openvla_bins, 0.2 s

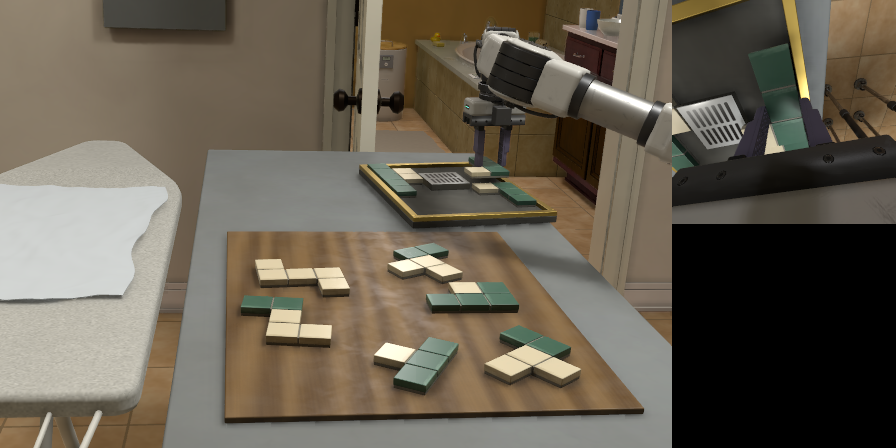R 302 -125 1784, -3 95 31, 97 -5 23, 38. Base. Camera 495, 4 -95 -32

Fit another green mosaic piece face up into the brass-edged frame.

128 129 129 128 127 128 59 128 128 128
